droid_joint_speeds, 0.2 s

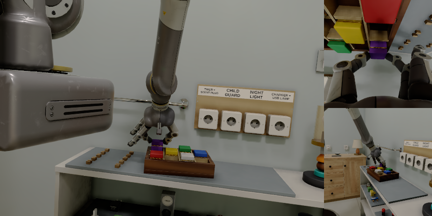R joints 18 49 25 109 8 -9 -125, 710 97 103, 52 25 -81, -43 91 1, 40, tips 0 -33 175, 30 103 173, 0 30 178, -30 103 173. Torso joints 824. Camera -190 -338 323, 90 43 -9, 43 -90 7

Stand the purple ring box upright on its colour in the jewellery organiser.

[0.00, 0.12, -0.01, -0.03, -0.02, -0.10, 0.03, 0.84, 0.000, 0.000, 0.000, 0.000, 0.000, 0.000, 0.000, 0.000, 0.000, 0.000, 0.000, 0.000, 0.000]
